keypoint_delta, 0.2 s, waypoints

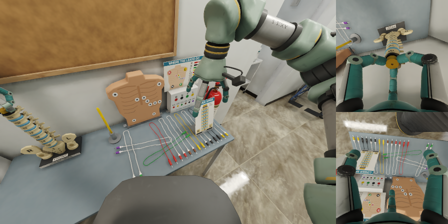R 128 249 326, 0 100 0, -100 0 -2, 142, tips 0 -82 147, 71 41 147, -71 41 147. L -626 301 317, 1 100 -1, -75 0 -67, 22, tips 0 20 132, 13 -14 131, -18 -6 131. Base. Camera 1429, 0 69 72, 100 0 0

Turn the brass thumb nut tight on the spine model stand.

R501500500t500500500i500500500 L501500501504500524495500474t500496497i499512496m509498495 B500500500
